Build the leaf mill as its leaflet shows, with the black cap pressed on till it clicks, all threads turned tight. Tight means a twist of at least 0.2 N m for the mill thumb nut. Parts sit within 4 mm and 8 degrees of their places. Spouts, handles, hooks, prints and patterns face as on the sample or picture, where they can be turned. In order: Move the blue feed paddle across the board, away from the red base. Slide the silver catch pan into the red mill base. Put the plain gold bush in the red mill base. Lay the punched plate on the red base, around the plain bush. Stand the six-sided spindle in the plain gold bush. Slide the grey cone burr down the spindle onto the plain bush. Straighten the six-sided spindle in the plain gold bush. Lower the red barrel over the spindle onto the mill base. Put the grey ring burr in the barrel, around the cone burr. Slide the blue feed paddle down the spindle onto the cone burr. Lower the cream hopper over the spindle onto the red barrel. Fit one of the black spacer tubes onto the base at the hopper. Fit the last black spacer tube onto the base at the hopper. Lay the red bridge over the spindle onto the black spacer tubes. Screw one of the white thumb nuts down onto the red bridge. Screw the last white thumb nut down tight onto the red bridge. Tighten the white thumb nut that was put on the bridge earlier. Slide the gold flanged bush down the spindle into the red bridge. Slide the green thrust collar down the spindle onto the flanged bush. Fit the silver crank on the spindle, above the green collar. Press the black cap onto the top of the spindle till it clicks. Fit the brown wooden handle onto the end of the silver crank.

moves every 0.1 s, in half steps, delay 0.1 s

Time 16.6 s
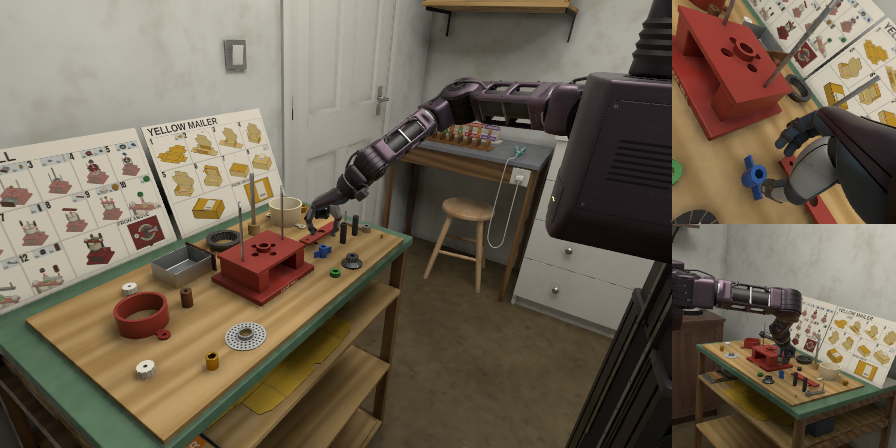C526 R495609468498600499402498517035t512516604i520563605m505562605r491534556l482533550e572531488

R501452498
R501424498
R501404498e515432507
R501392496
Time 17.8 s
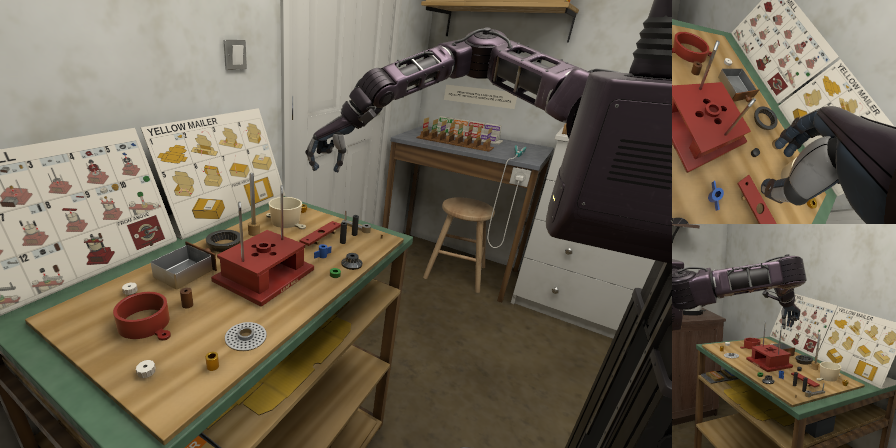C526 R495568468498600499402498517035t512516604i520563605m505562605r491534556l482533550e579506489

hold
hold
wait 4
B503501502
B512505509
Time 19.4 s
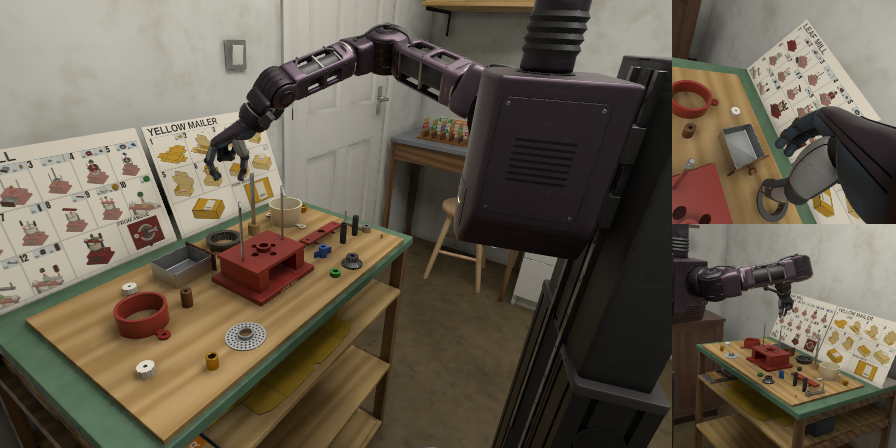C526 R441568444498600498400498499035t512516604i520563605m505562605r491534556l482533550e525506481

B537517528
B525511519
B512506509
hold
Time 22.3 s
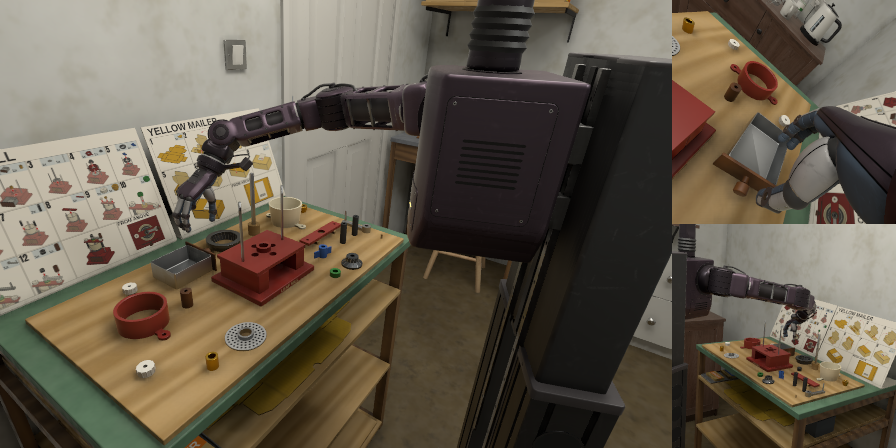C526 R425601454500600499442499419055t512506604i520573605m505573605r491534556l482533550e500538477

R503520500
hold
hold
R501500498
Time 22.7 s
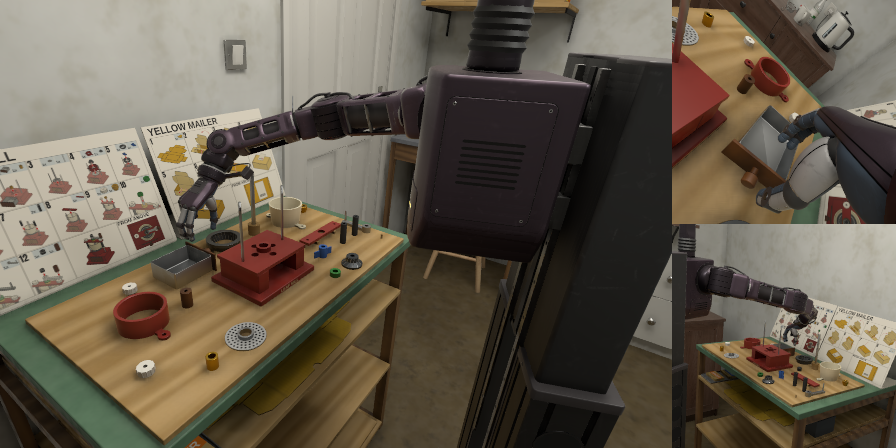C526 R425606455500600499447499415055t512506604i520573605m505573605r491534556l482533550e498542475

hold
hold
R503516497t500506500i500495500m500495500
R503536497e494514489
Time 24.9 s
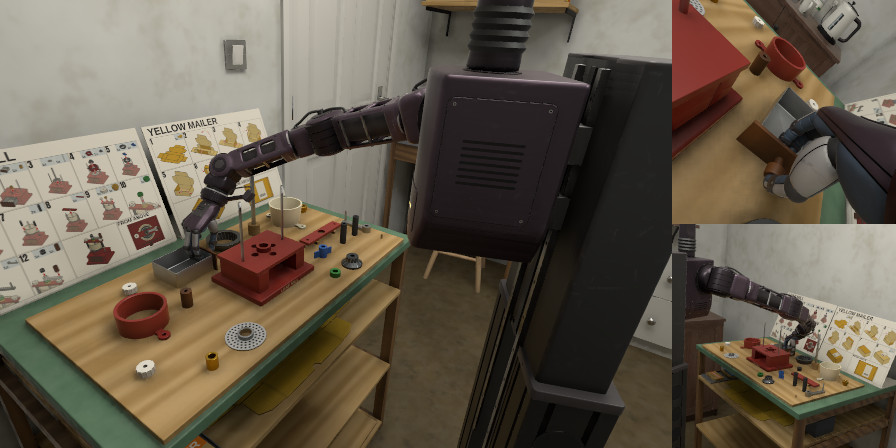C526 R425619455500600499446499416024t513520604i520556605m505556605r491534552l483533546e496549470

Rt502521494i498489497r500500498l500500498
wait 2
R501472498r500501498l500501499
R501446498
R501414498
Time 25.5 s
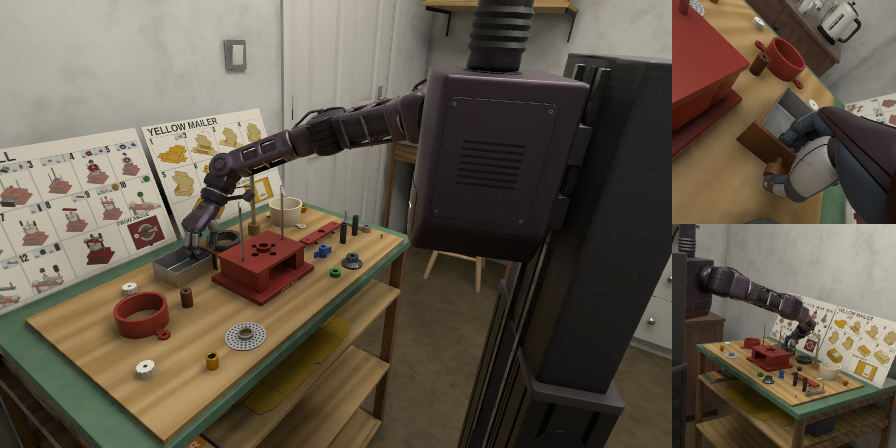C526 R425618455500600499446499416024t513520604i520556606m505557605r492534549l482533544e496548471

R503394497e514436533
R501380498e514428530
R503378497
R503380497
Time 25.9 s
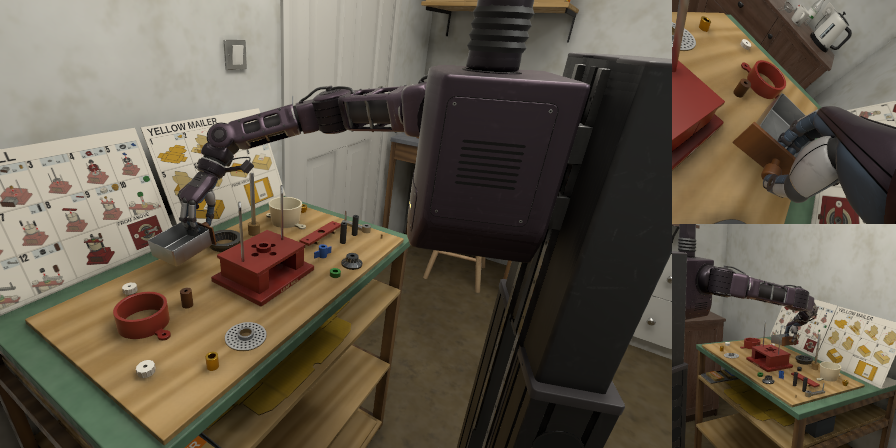C526 R425599455500600500446500416024t513520604i520557606m505557605r492534548l482534544e499536477

R503380497
R503384497
R503394497e503450503
R501416498e503458500
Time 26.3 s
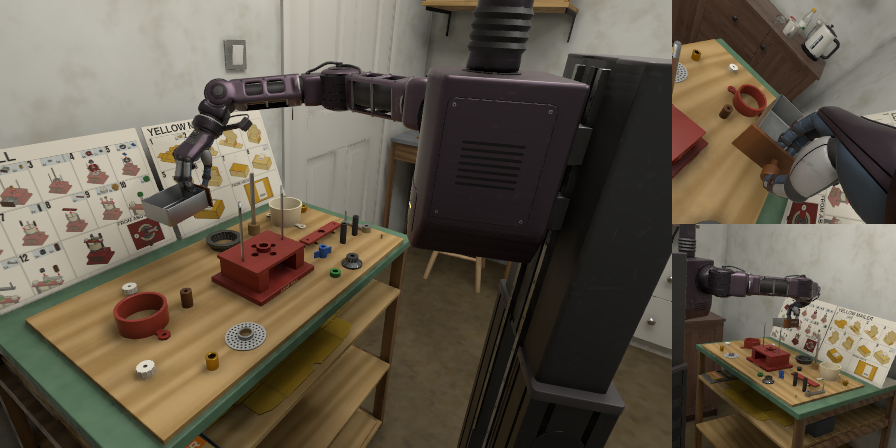C526 R425576455500600500446500416024t513520604i520557606m505557605r492534548l482534544e502526480

R501442498e501470498
R501470498
hold
hold
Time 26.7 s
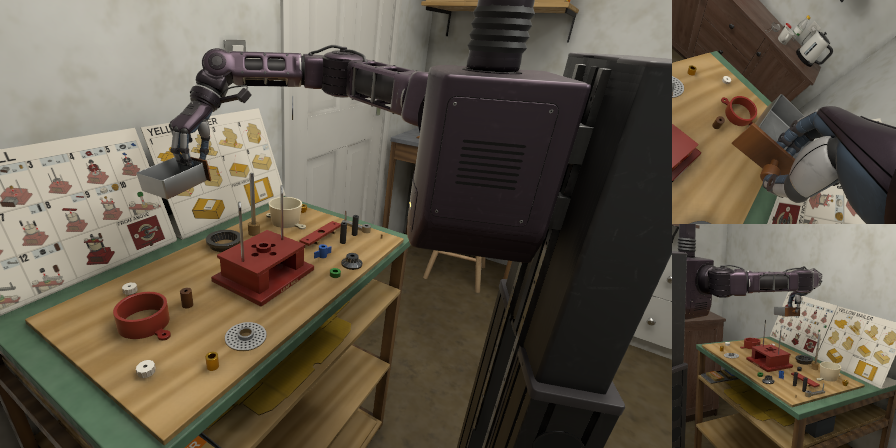C526 R425563455500600500446499416024t513520604i520557606m505557605r492534548l482534544e502519480

hold
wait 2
R503500497
hold
hold
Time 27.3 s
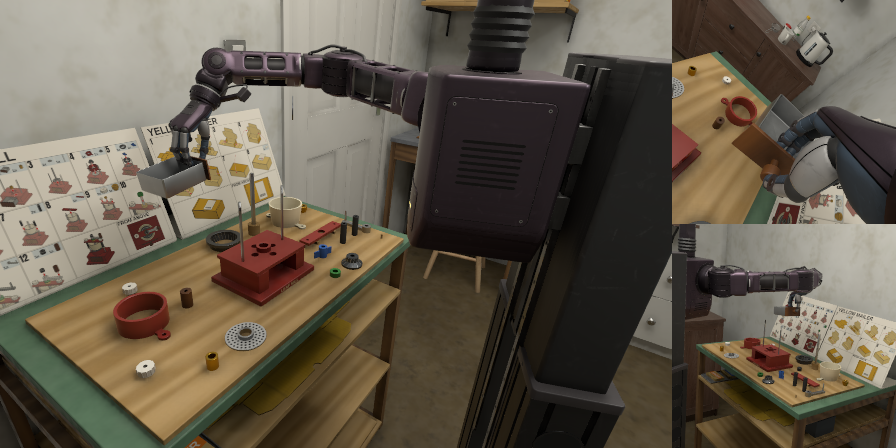C526 R425563455500600499446500416024t513520604i520557606m505557605r492534548l482534544e502519480

hold
B499502496
B496510486
R502496494 B493520471
B489530455
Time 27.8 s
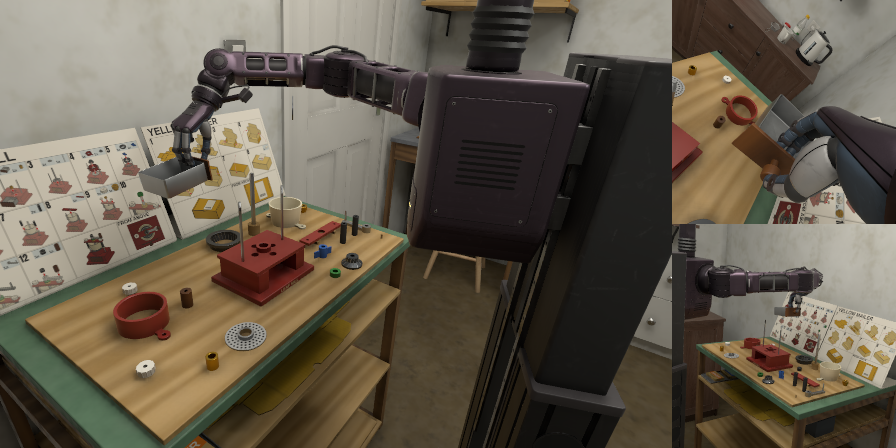C526 R427564457500600499445499417024t513520604i520557606m505557605r492534548l482534544e504519479

B487539443
B485545435
B484549429
B484548429
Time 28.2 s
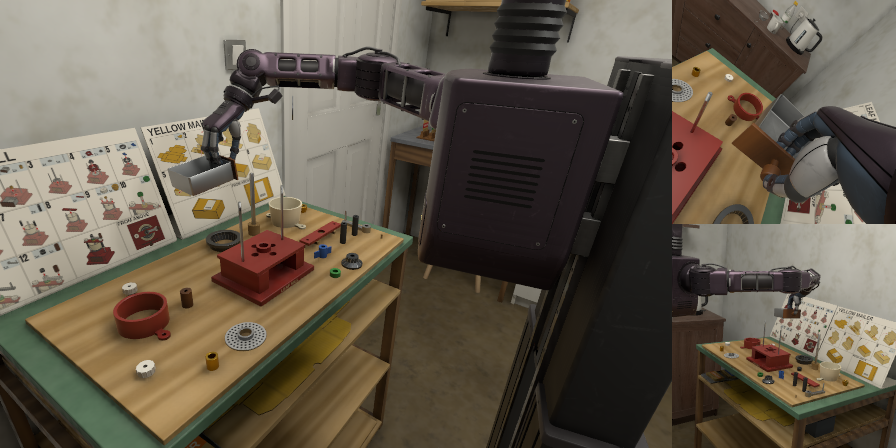C526 R443563459500600500432499427024t513520604i520557606m505557605r492534548l482534544e522519470

B484547430
Rt501520494m500489495r500501499l500501499 B486543436
B488537446
R500500500 B490528459
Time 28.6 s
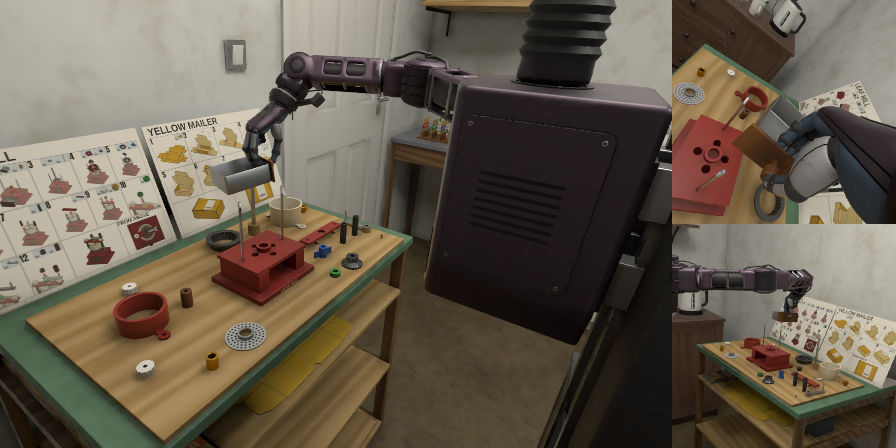C526 R464563459500600500419499442024t513520604i520556606m505557605r492535548l482534543e544519454

B493517474
B497507489
hold
hold
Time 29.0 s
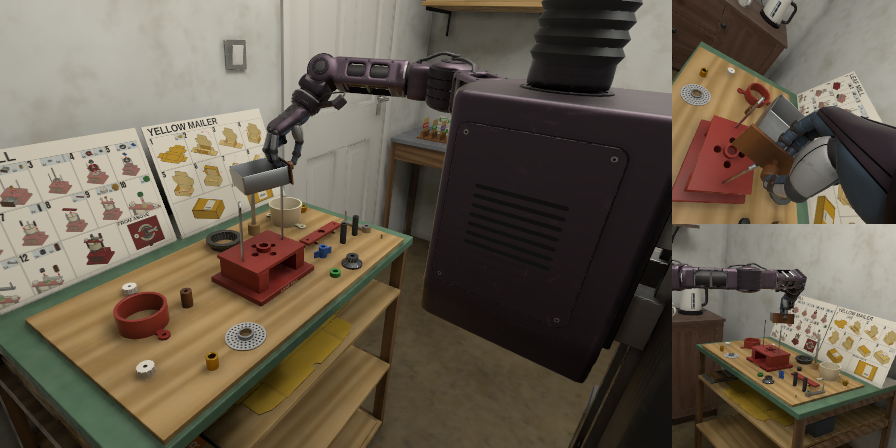C526 R473563458500600500414500449024t512520604i520556606m505556605r492535547l482535543e552519446

hold
hold
hold
hold
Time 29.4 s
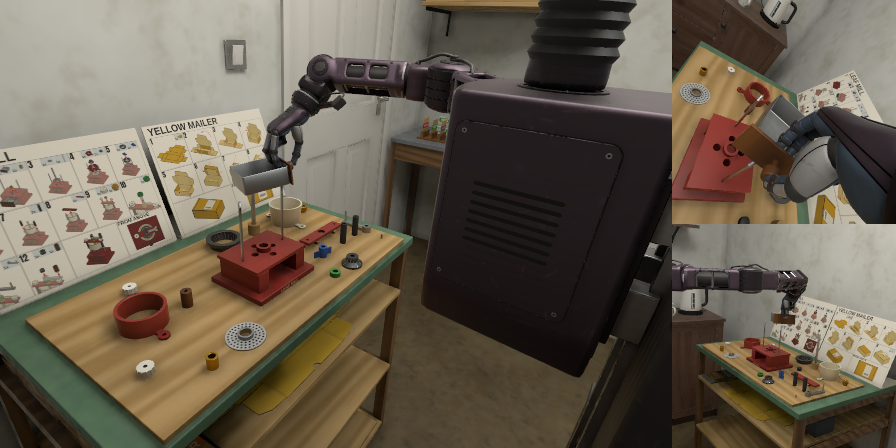C526 R473563459500600500414499449024t512520604i520556606m505556605r492535547l482535543e552519446

hold
R505482491500508500500
R510464482500516500500
R525460461500526500500
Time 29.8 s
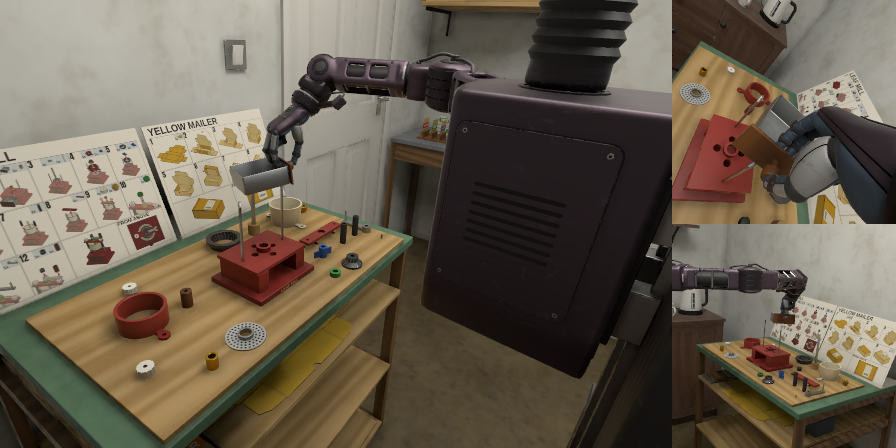C526 R473562458500600500413500450024t512520604i520556606m505557605r492535547l482535543e553519446

R541472440500534500500
R551494425500538500500
R552512421499540502500e582486497
R548528423499538502500
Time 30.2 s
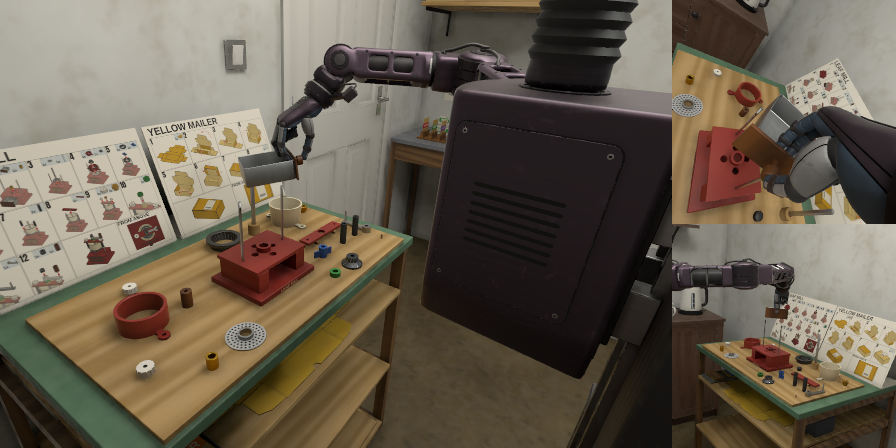C526 R480557448500600500405500470024t512520604i520556606m505556605r492535547l482535543e567514447

R547538424497538500500
R546548429498540499500
R545554433498540499500
R541560437500540500500
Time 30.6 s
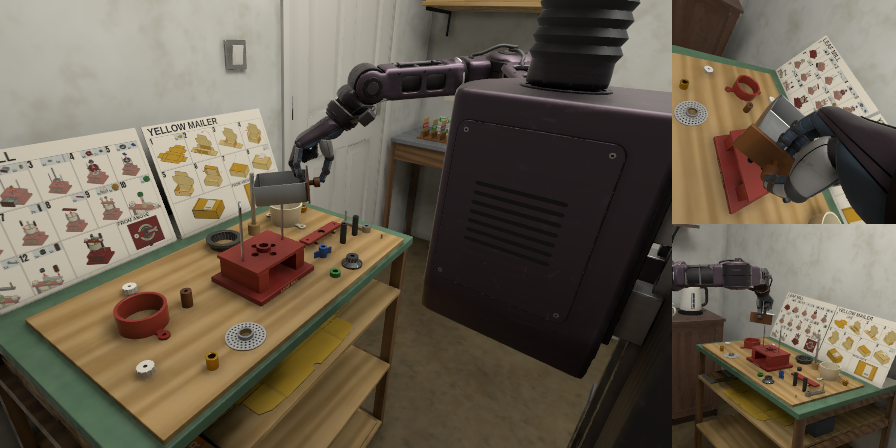C526 R490565434500600500400500497024t512520604i520556606m505556605r492535547l482535543e578514446

R538566440500540500500
R532570448500540500500
R526576454497540500500
R521580463499540502500
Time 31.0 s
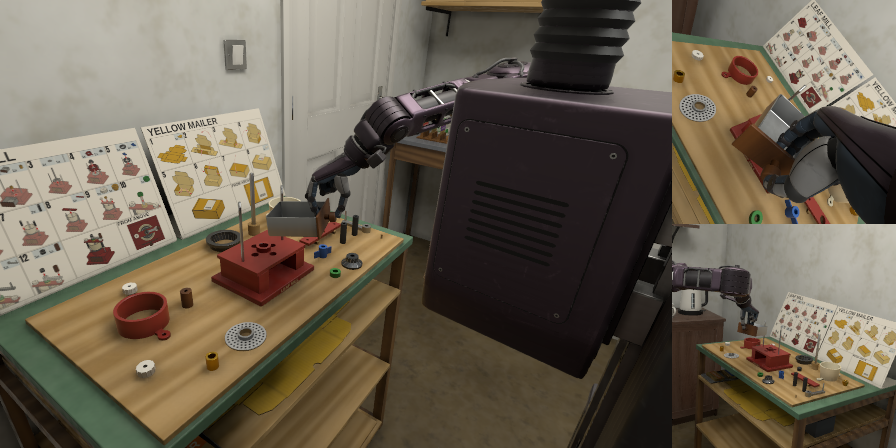C526 R498578423500600500403500524024t512520604i520556606m505557605r492535547l482535543e580520446

R518584470500540500500e458548506
R510584479500536500500e451550502
R506580487500530500500
R502564494500520500500
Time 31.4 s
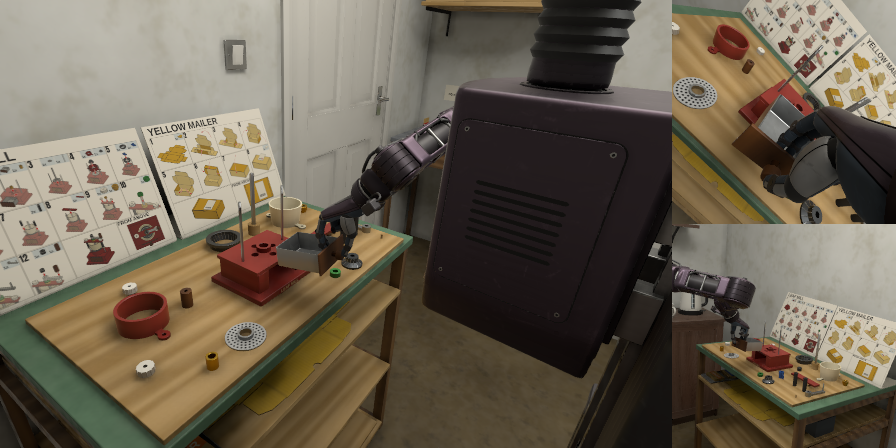C526 R501595417500600499413500549024t512520604i520556606m505557605r492535547l482535543e572530447

R500546497
R498524499
R500508497
hold
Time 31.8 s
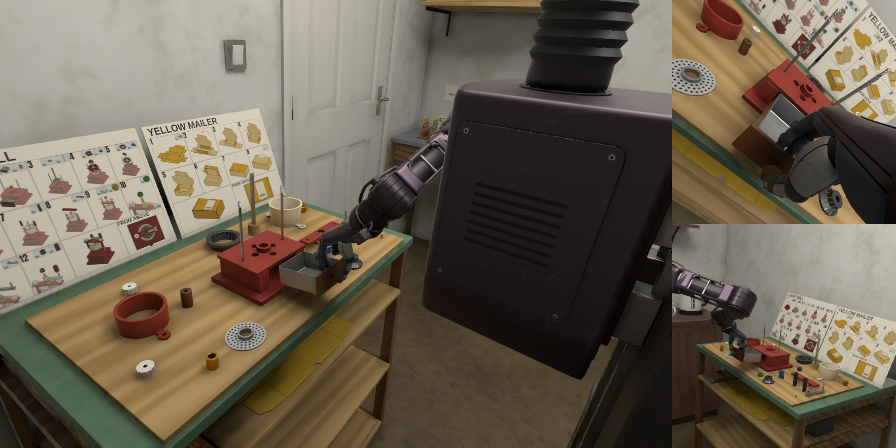C526 R502605416500600499417501556024t512520604i520556606m505557605r492535547l482535543e568537447

hold
R500498500502500501500
Rm500490496r500499503
hold
Rr500499503
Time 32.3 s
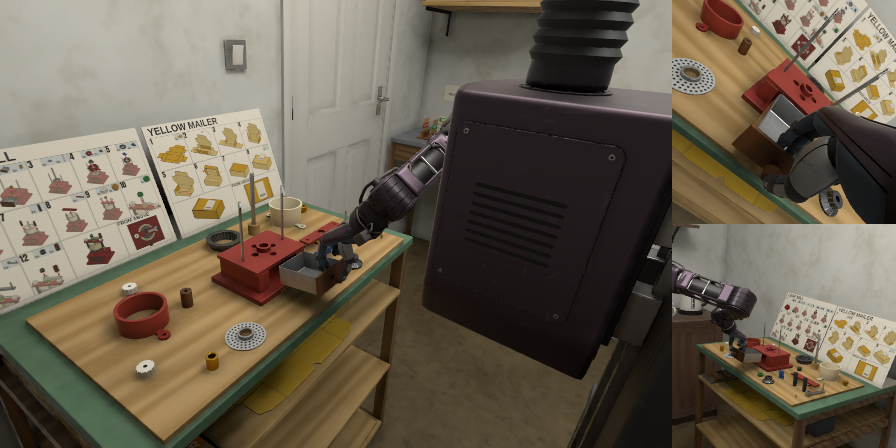C526 R502605416500600500417500556024t512520604i520556606m505557605r492535548l482535543e568537447

Rr500498502
hold
Rr500498501
Rr500498502
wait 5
R498498499
hold
hold
hold
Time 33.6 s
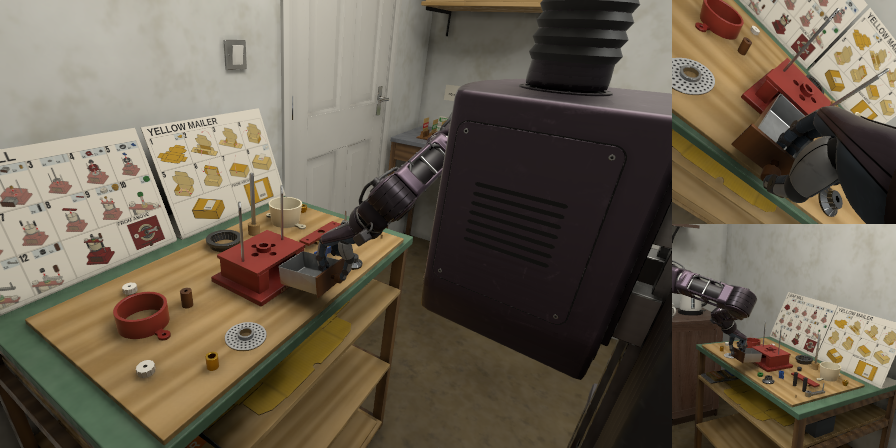C526 R502605417500600500417500556024t512520604i520556606m505557605r492531553l482535543e568537447

R493518499505502504500
R489536501509504508500
R485544503511504509500
R482536506509504508500e480524496
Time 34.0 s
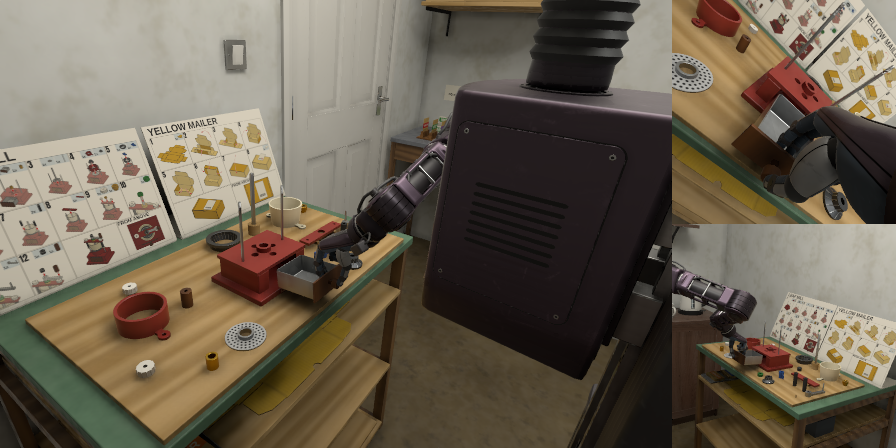C526 R500610417497600503418495557024t512520604i520556606m505557605r492531553l482535543e566540446

R481522510
R480508511
R478500513
R475500513
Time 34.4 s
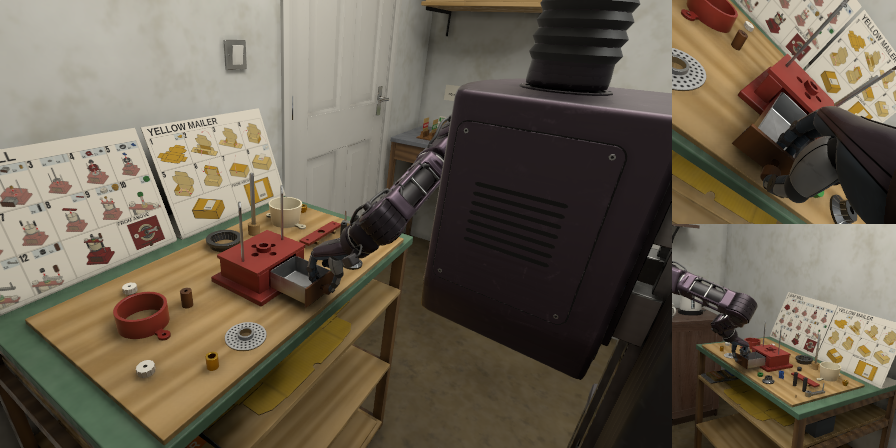C526 R496614419494600506419492558024t512520604i520556605m505556605r492531553l482535543e563543445

R470500516
R466500521
R465500522
R466500521
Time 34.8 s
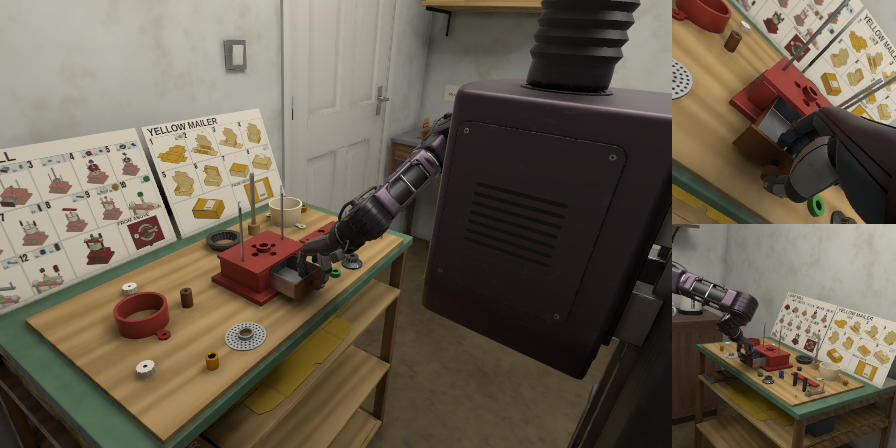C526 R490614423494600506419492558024t512520604i520556605m505556605r492531553l482535543e560542445

R474502515
R484504510e489494501
R492504503
R496504502500500500500
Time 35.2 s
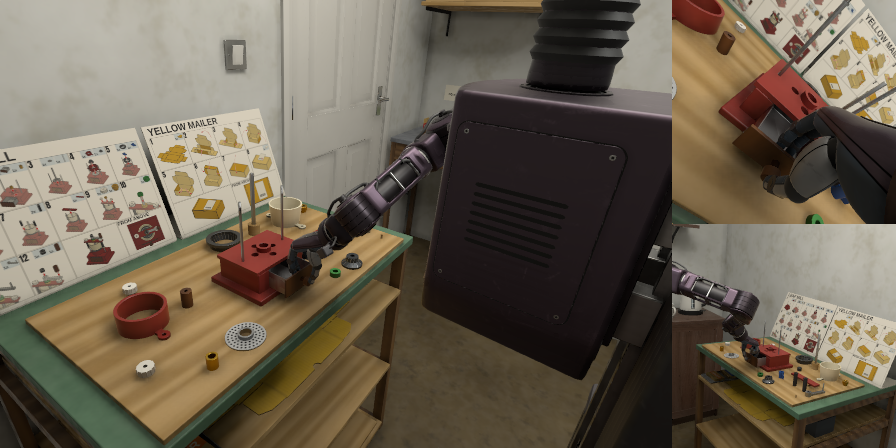C526 R486614426494600506419491558024t512519604i520555605m505556604r492531553l482535543e557542445

hold
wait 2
Rt501511498i499495499m500495499r500499501
Rt500501500i500499500m500499500r500500501
Rt500498500i500502500m500502500r500501500
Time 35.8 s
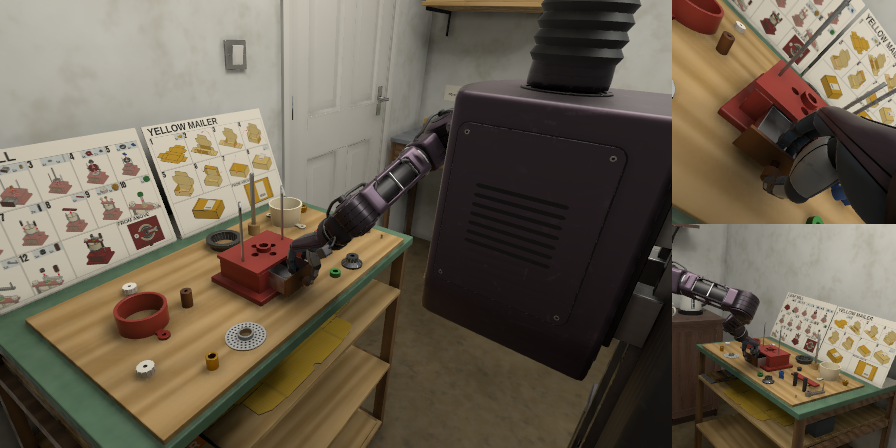C526 R485614427494600506419491558025t512518605i520555605m505556604r492530553l482535543e557541445

Rt500497500i500505500m500505500r500501499
Rt500496499i500508500m500507500r500501500l500500501
Rt501497500r500501501l501498502
Rt501499500l500498504
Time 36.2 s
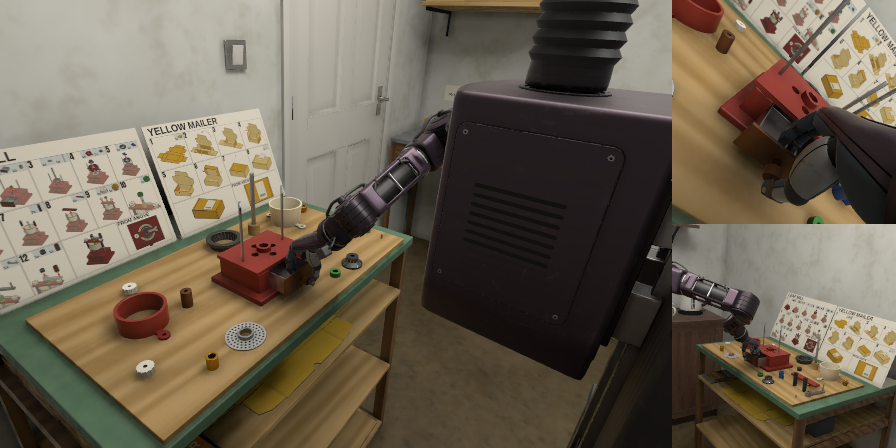C526 R485615427494600506419492558035t512514604i520561605m505561605r492531553l482535543e557542445

Rt500501500m500501501l500499503
R500488497r500501500
R500470497t500501500l500500503
R501460498r500502501l501499503
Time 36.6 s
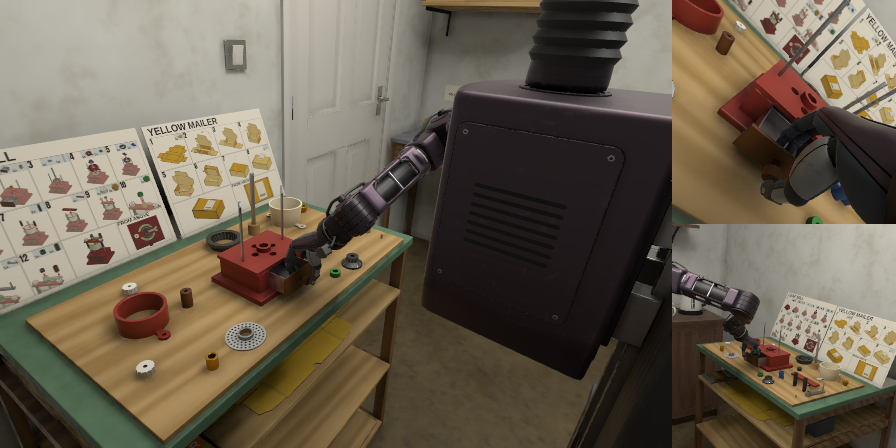C526 R485613427494600506419492558036t512514604i520564605m505563605r492532554l482533547e557541445

R501462498
R500472497
R500486497l500500501
hold
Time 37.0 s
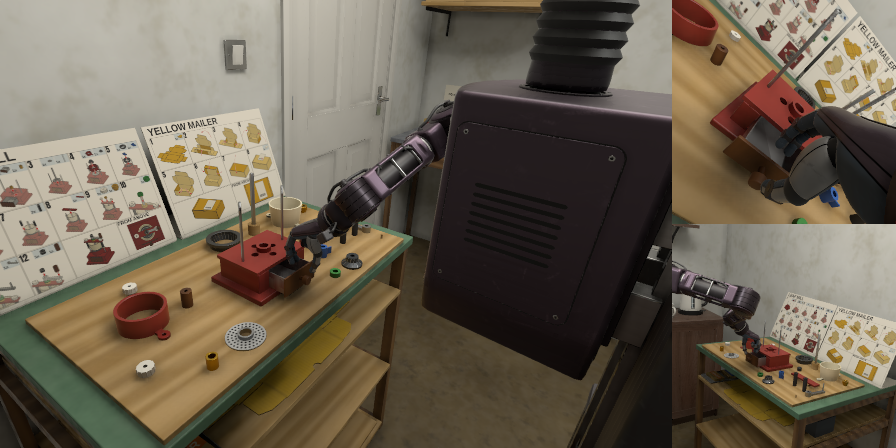C526 R486607426494600506419492558036t512515604i520564605m505563606r492534555l482532549e558538446

hold
hold
R519500484497498497500
R540502471494498495500e521494503
R554516462491496492500
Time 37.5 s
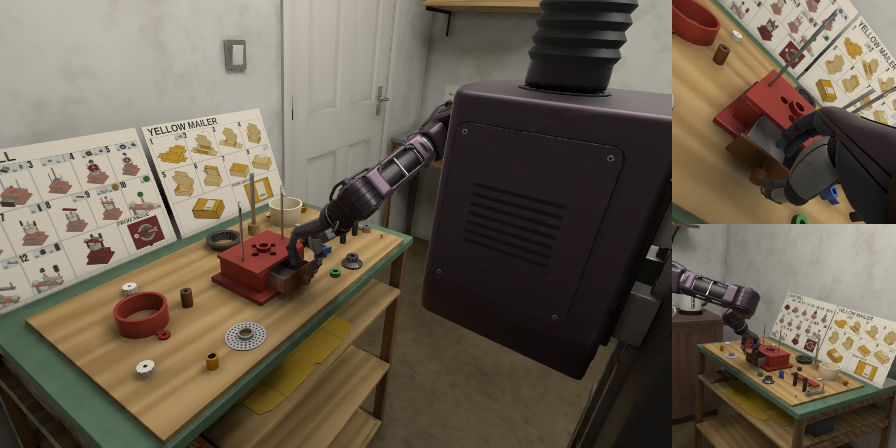C526 R488607425495600505419493558036t512515604i520564605m505563606r492534555l482532550e559537446

R553532463492496491500
R531544476
R503544497497500497500
R480528511
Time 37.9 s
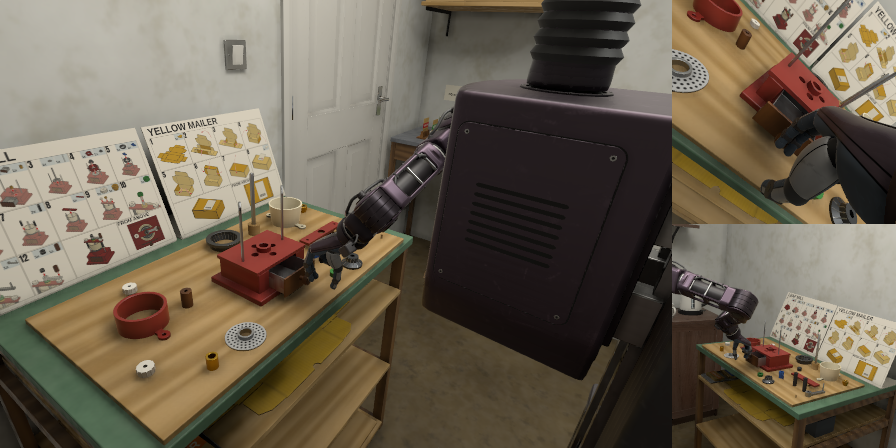C526 R496613420499600500417499556036t512515604i520564605m505563606r492534555l482532550e563540446

R467510519m500501500
R465500522
R463502524e474490499
R470502519
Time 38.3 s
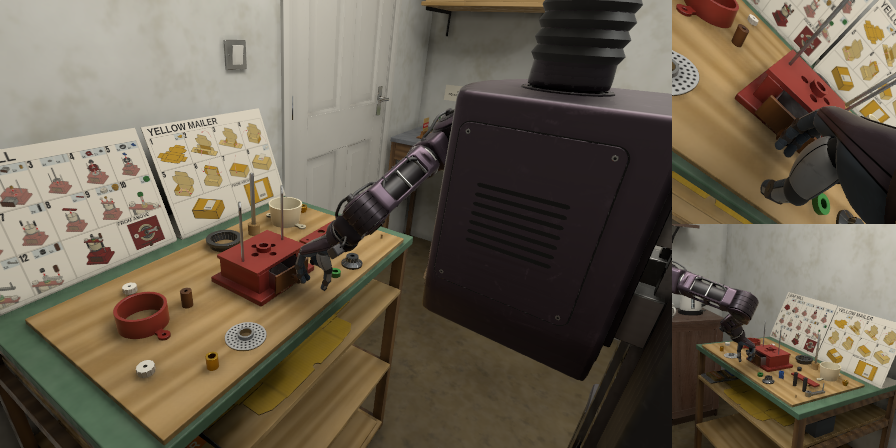C526 R491615423499600500418500557034t512515604i520561605m505561605r492534555l482532550e560541446

R475504513i501506501m501505501
R486504507
Ri501504500m501503500
R496504499m501503500
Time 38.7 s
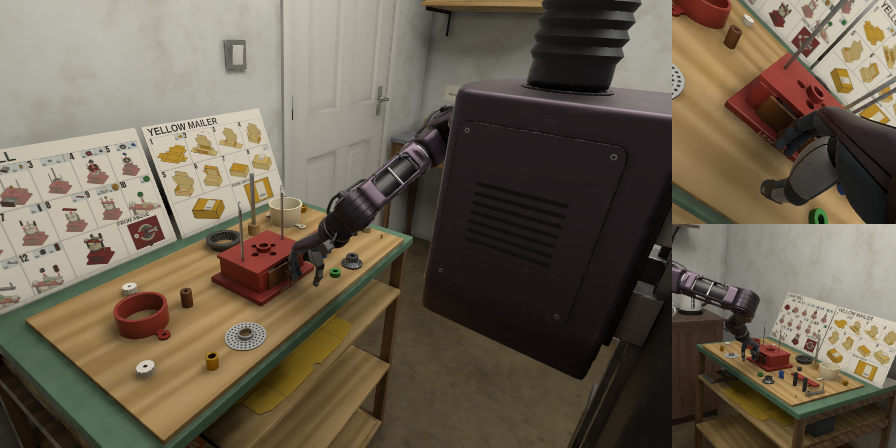C526 R487615426499600500418499557035t512515604i520562605m505563605r492534555l482532550e557539446

hold
Ri500504500
R501494496m501503501
R508478491
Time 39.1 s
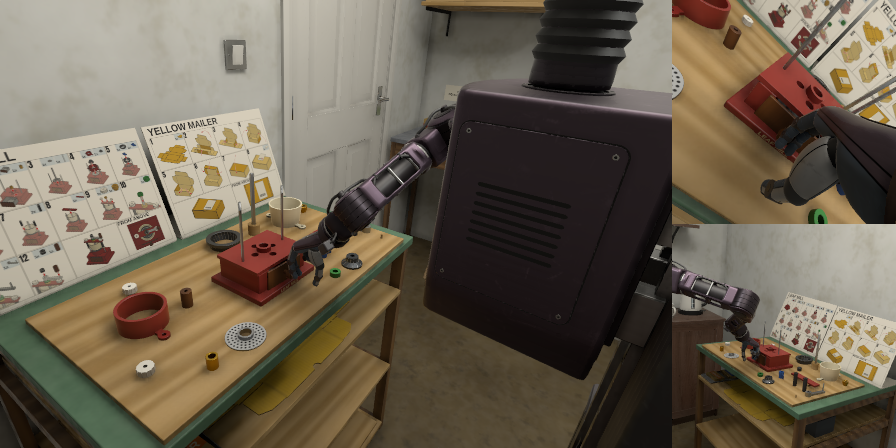C526 R487615426499600500418499557036t512515604i520563605m505564605r492534555l482532550e557540446

R510454488i500501500
R511432491i500498500m500499500
R508428494m499498499
R504442495i500498500e512464505
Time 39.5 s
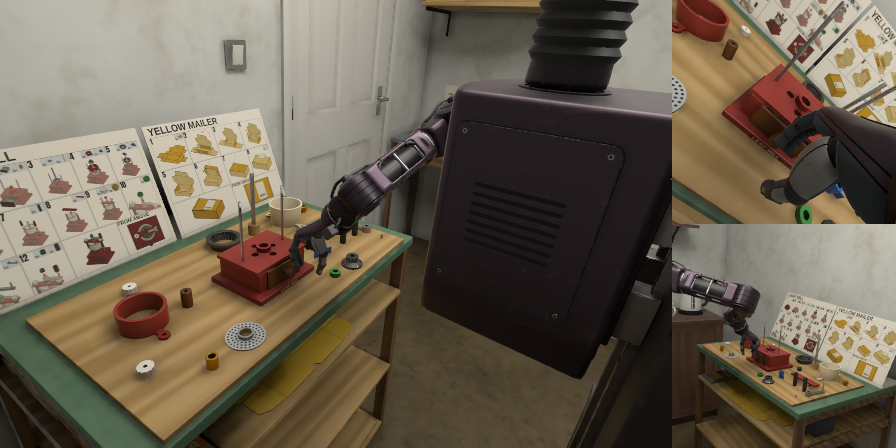C526 R489605425499600500418500557038t512515604i520565605m506566606r492534555l482532550e560536447

R501466496e503472503
R500484497m500499500e502486501
hold
hold
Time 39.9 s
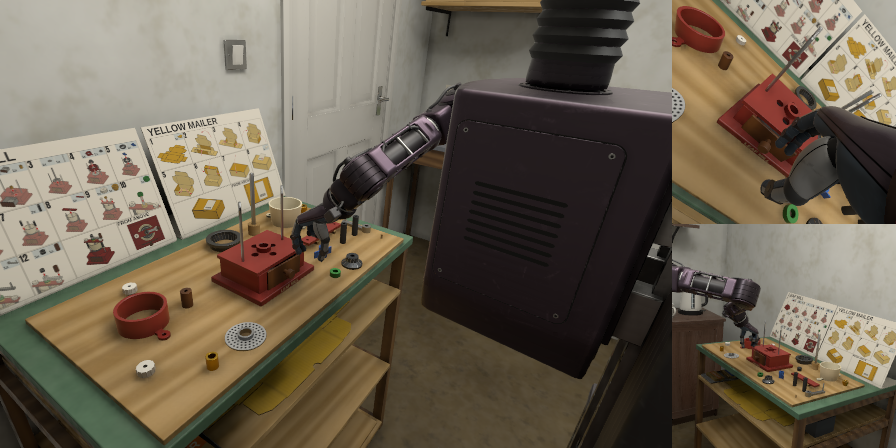C526 R489599424500600500418500557037t512515604i520564605m505564605r492534555l482532550e561530447

hold
R487494481500492500500t500494500i500506500m500507500
R471488460500484500500t500493500i500507500
R451488434501474498500
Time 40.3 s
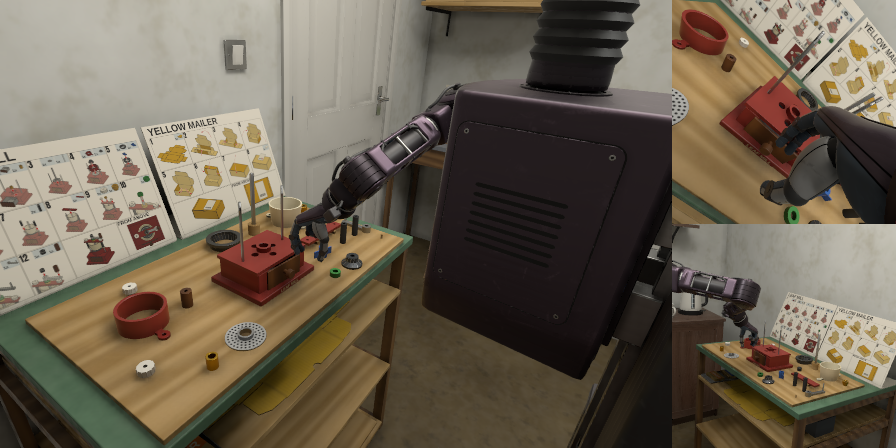C526 R488598422499600499416500554042t512512605i520567605m505567605r492534555l482532550e561530447

R439494418501468498500i500502500e418496488
R431500406500464500500e406498480
R430502403500464500500
R430506403500464500500
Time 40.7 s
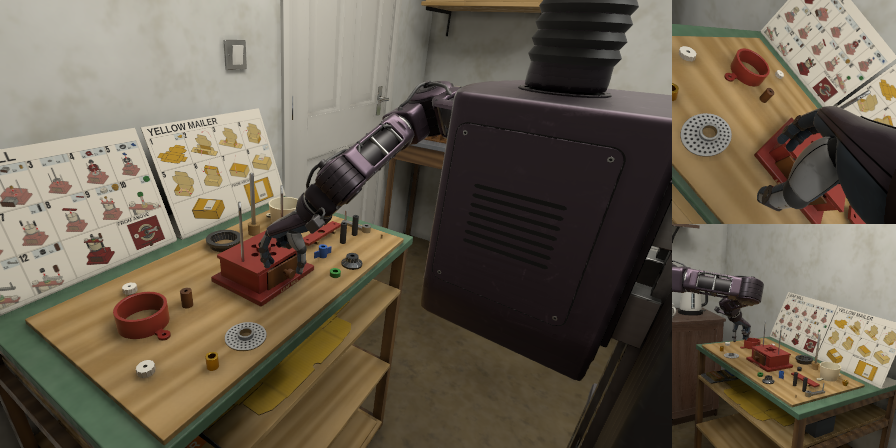C526 R476598406500600500406500534050t512508604i520570605m505570605r492534555l482532550e545530445

R430508403499462502500
R430512403499462502500e414506455
R431514406500464503500e417506449
R435520410502466501500e424508448
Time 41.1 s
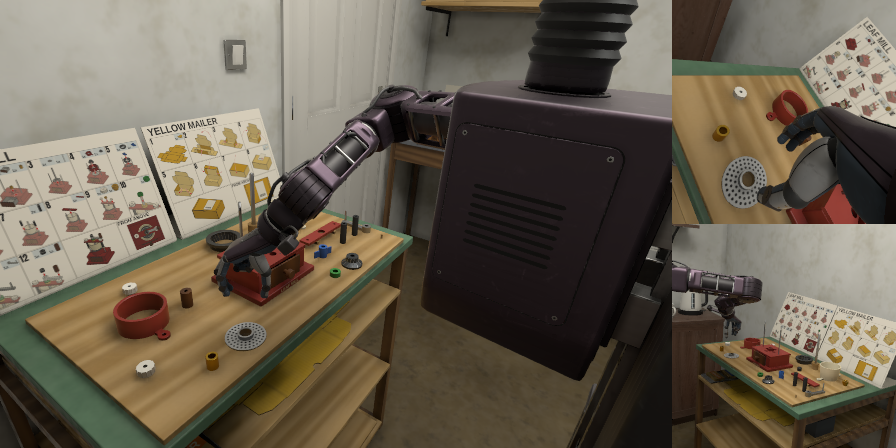C526 R462600388500600500400500509050t512508604i520570605m505570605r492534555l482532550e527532437

R443524419500468500500
R462528446500478500500
R481532473499488502500
R495522490
